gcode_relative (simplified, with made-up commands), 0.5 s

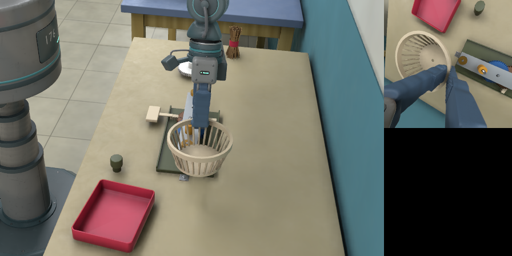R 602 -331 147, 2 -28 -96, -10 95 -28, 4. Camera 656 -1173 771, -7 80 -60, 99 12 5

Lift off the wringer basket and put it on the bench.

G91 G1 X5.6 Y-53.7 Z-75.4 A0.1 B0.1 C7.3 S0.0
